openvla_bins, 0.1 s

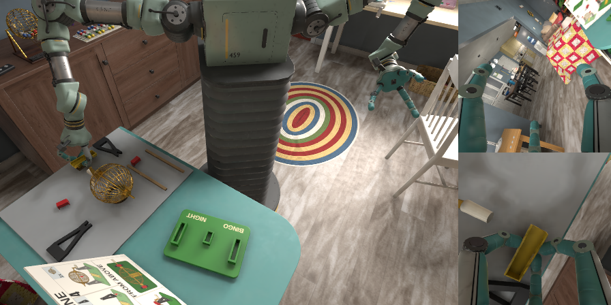R -556 32 986, -19 82 53, -83 -42 36, 23, tips 0 -29 134, 11 10 130, -11 9 130. L 525 -158 809, -12 78 -61, -91 17 39, 142, tips 0 82 147, 71 -41 147, -71 -41 147. Base. Camera 1591, 1 -67 -74

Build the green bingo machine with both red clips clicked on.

129 126 126 128 128 128 15 128 128 128 128 128 128 128 127 128 128 128 128 128 128 128 255 128 128 128 128 128 128 128 128 128 128 128 128
